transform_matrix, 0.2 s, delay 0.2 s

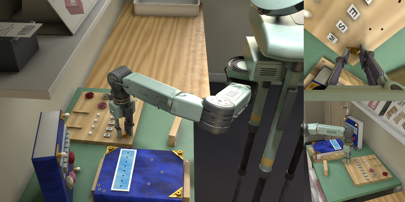R 677 149 43, 0 1 -100, -74 -68 -1, 30. Base. Camera 473 1080 867, 8 -81 -58, -100 -10 -1
matrix: 0.677 -0.736 0.002 0.677 -0.736 -0.677 0.007 0.149 -0.004 -0.006 -1.000 0.043; gripper: 0.030
base: 0.000 0.000 0.000

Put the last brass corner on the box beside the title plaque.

gripper: 0.000
